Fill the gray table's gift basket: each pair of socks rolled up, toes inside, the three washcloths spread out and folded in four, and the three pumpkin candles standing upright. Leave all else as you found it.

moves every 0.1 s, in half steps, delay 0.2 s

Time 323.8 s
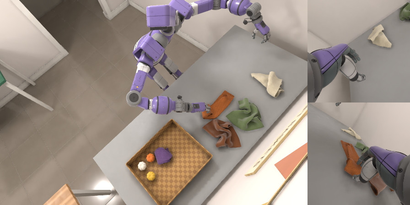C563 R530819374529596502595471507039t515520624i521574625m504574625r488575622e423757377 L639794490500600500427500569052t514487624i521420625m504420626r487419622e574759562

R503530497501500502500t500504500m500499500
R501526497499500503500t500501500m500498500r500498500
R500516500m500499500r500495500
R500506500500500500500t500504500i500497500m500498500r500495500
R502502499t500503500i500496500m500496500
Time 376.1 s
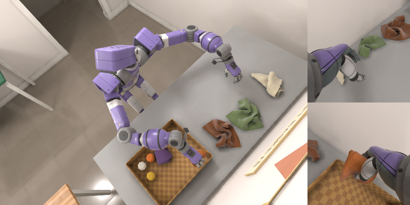C563 R511795288513598488571483431025t515527624i521567625m504567625r488563621e413762321 L579794416500600500434500575052t514487624i521420625m504420626r487419622e521759494

B498490498
B498490499
B499489498
B498489498
B498490498
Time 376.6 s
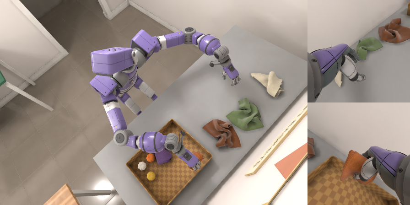C563 R506795284513598488570483431025t515527624i521567625m504567625r488563621e409762318 L575794411500600500435500576052t514487624i521420625m504420626r487419622e518759490

B498490499
B499491499
B499491498
B499492498
B499493499
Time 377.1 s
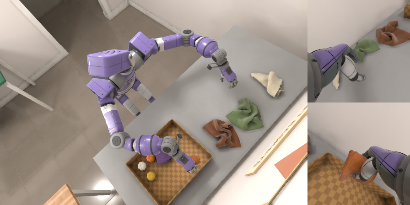C563 R501795280513598488570483431025t515527624i521567625m504567625r488563621e404762314 L571794407500600500435500576052t514487624i521420625m504420626r487419622e514759486

B499495499
B499496499
hold
B500499500
B500499500
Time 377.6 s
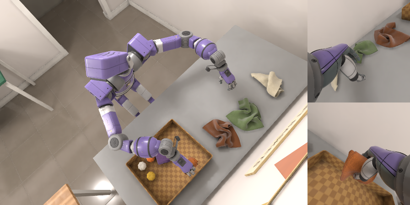C563 R498795277512598488570483430025t515527624i521567625m504567625r488563621e401762312 L568794404500600500436500576052t514487624i521420625m504420626r487420622e512759483

B500498500
B499497500
B499495499
B499494499
B499493499
